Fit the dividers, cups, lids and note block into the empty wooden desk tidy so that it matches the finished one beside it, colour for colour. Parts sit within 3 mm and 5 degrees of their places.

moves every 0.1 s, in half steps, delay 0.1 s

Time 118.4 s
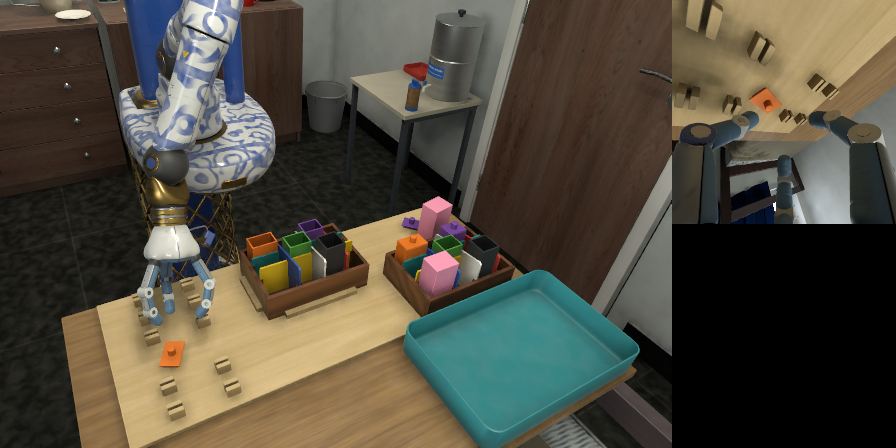C537 R436666393508582444553449433065t500459646i535520646m465521646e457547465

hold
hold
hold
R502504500508500501500t500501500i499499500m501499500
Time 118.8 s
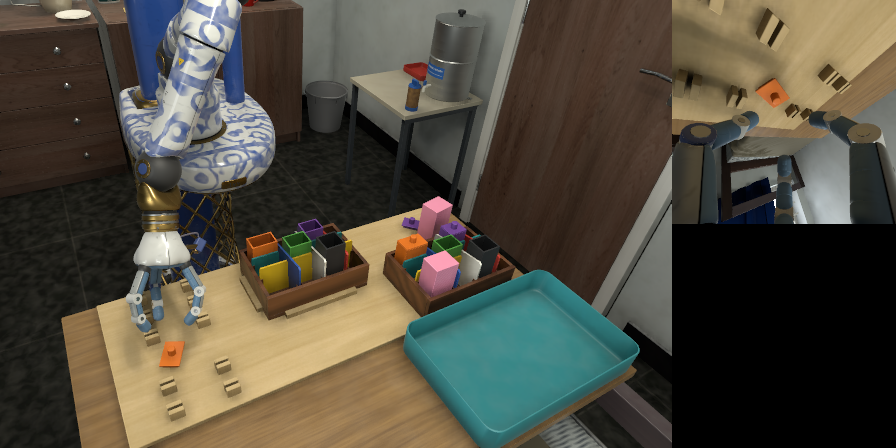C537 R435666391507582443554449433065t500459646i535520646m465521646e457548464

R504506498516500501500t500507500i494497500m506496500e451480490
R502504496520500502500t500512500i490494500m510494500
R504502496520498502500t500512500i490494500m510494500e425478485
R502500496520498504500t500512500i490494500m510494500e431484484
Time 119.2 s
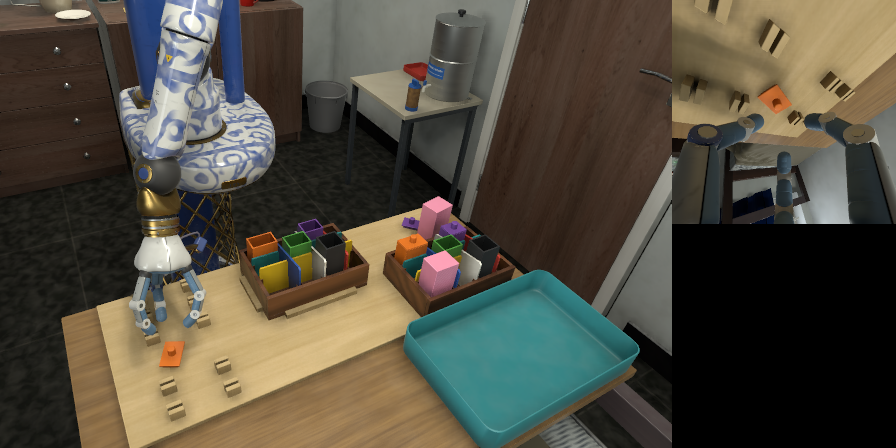C537 R435668391506589454555459427046t500470646i527515646m473516646e445544462

R503500488516498501500t500505500i496498500m504497500
R501500486516498501500t500507498i491495497m509495497e503510490
R501518490530498505500t500502500i498499500m502499500e569546486
R503532490547498508500t500503501i497498501m503498501e601586473
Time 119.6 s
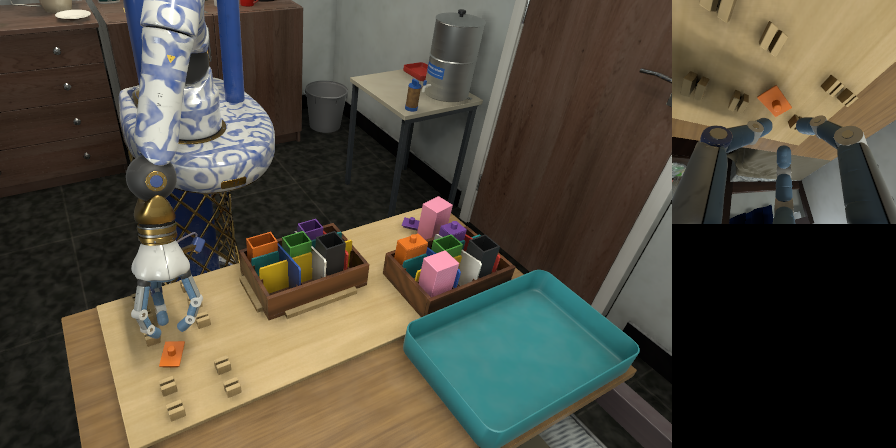C537 R435669389505594467556471423028t500478645i519511645m481511645e445547459

R503542488549498508500t500503499i496498499m504497499e580602463
R499544490540500507500t500500501i501501501m499500501e538592459
R498544496526500504500i500500501m500500501
R500542498514500501500t500499501m499501501
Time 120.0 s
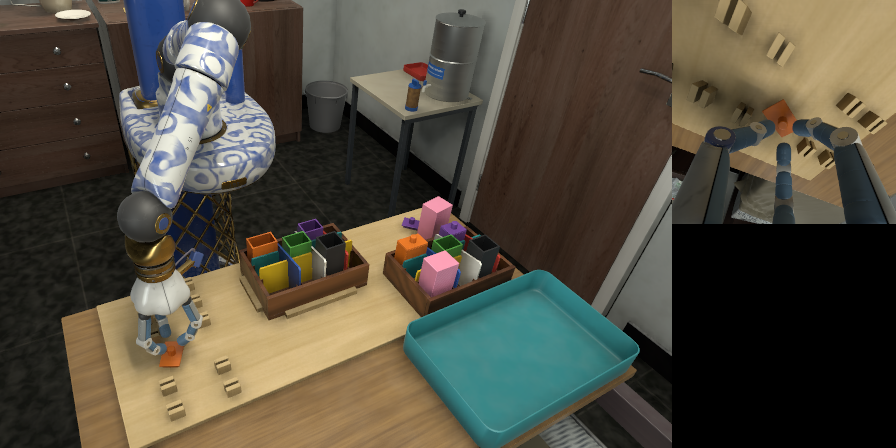C537 R435678388499600496558497418027t500479647i519511646m481511646e456565451

R500530500506500501500
R500512500
hold
hold
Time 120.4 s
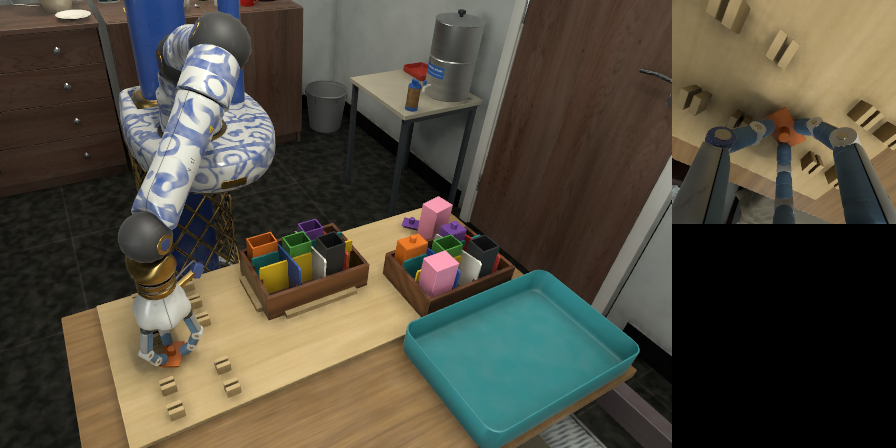C537 R435682388499600499558500418027t500479647i519511647m482511646e456569449

Rt500501500i498499499
Rt500505500i495497499m504498500
Rt500505500
Rt500505500i496497500m504498500
Rt500505500i496498500m504497500
Rt500505500i496498500m504497500
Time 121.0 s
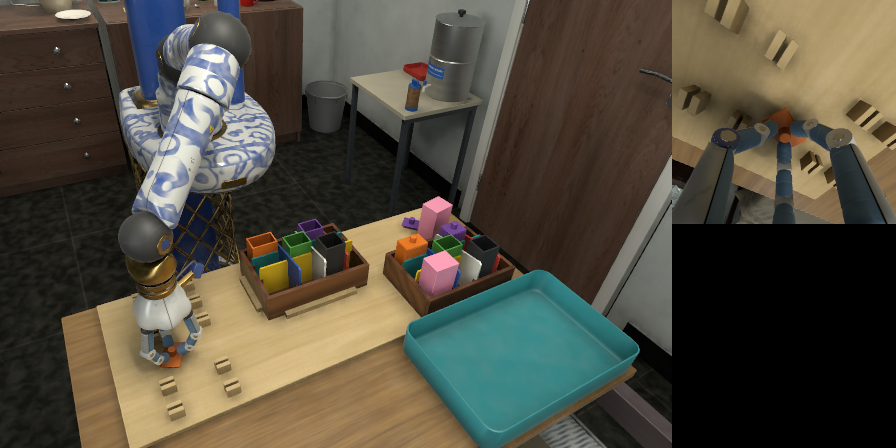C537 R436682388499600499558500418017t500484647i514508646m485509647e456569449

Rt500505500i496498500m504497500
Rt500505500i499500500m501500500
Rt500502499i498499499m503499499
R500502500t500505497i492496496m508496496
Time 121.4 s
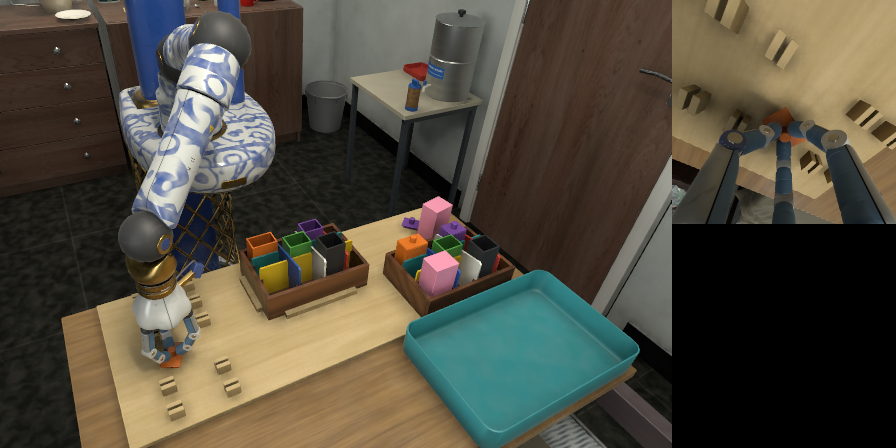C537 R435682388499600499558499418011t500489647i512507647m487507647e456569449

Rt500508495i487492492m513492492
Rt500510494i485491491m515491491
Ri486492492m514492492
R503484508500492500500i486493492
R510460519500480500500
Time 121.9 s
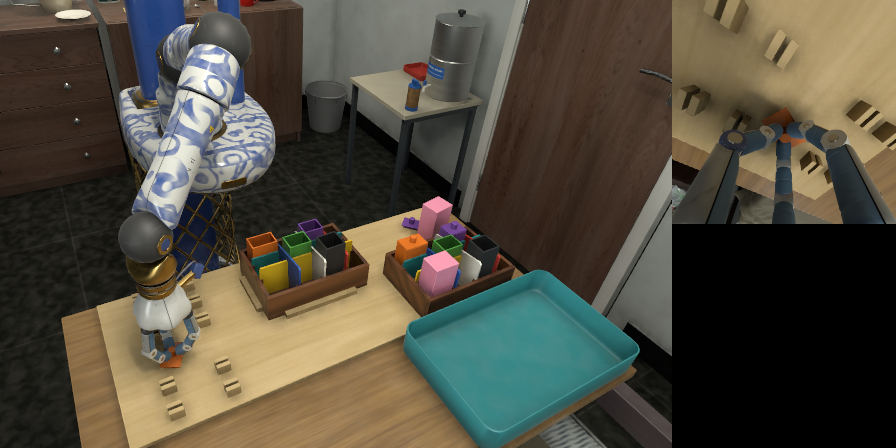C537 R436682388499600499558500419008t500490646i511506646m488506646e456568450

R525446538500460500500
R539444560500438500500
R546448574502422500500e501420556
R547452580502418500500e495424558
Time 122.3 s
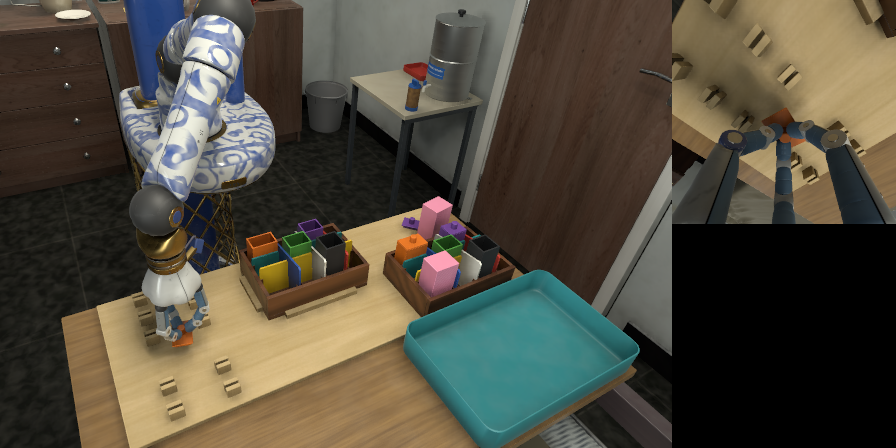C537 R442671397500600498582499443008t500490646i511506646m488506646e457553459

R547458578502418500500e501434562
R549460579502416500500e508444567
R549460579502416500500e514452569
R547460578502418500500e516456574
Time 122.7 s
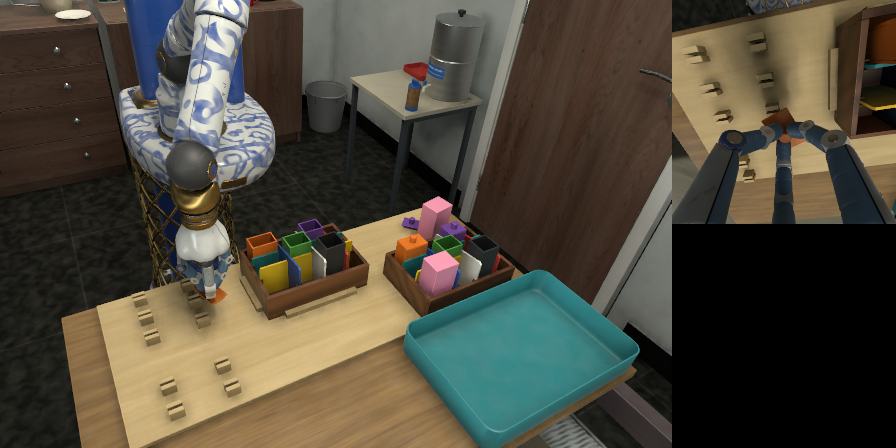C537 R452662414500600498600500500008t500490646i511506646m488506646e458541473

R547460578502418502500e515460578
R547460578500418500500e509462579
R547464578500418500500e505466577
R546470576502420500500e502472570
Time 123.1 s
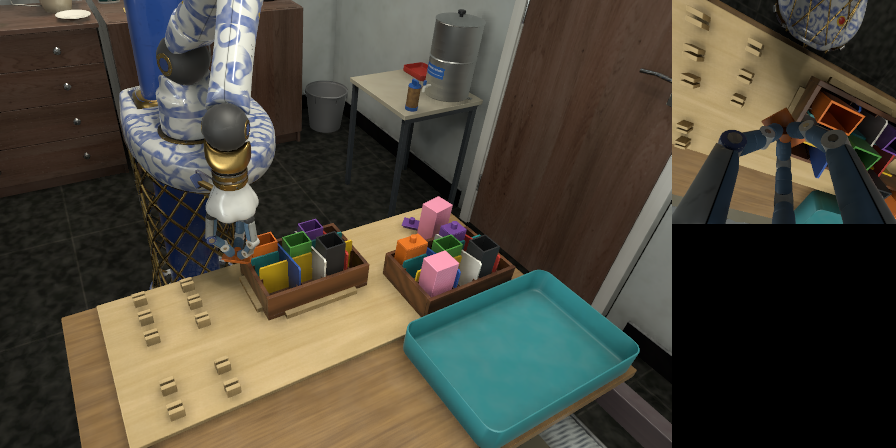C537 R462654430500600498583501556008t500490646i511506646m488506646e460532490

R537488563502434502500e500482548
R526510544502454500500e500494520
R514516523502474500500
hold
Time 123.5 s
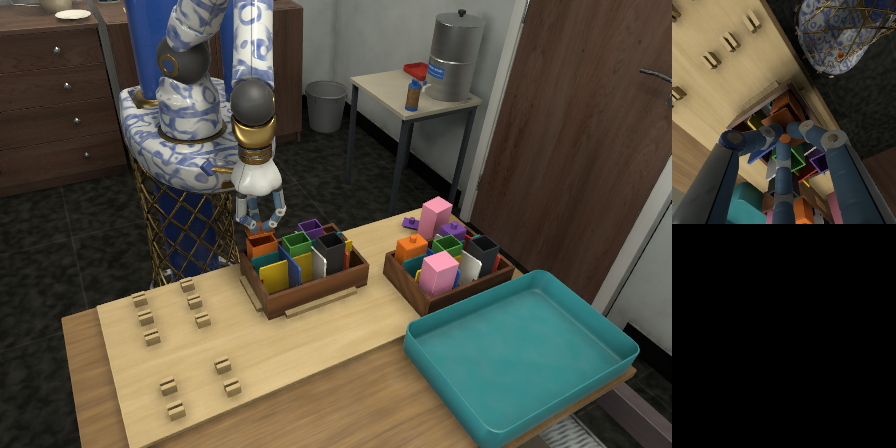C537 R470653442500600499552501585008t500490646i511506646m488506646e461530496

hold
hold
R500500500
R498504500
